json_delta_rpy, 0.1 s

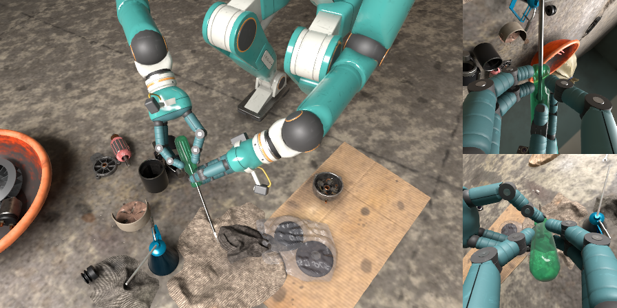R 511 -7 282, 43 63 -65, 57 -75 -34, 14, tips 0 -14 146, 12 15 147, -12 19 147. L 522 25 256, 46 -71 -54, 78 4 62, 11, tips 0 14 144, 12 -15 145, -12 -13 145. Camera 828 325 846, -51 -36 -78, -54 84 -4

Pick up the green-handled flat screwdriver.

{"right": {"grip": 0.00, "thumb": {"thumb_x": 0.0, "thumb_y": 1.4, "thumb_z": -0.5}}, "left": {"grip": 0.00}}
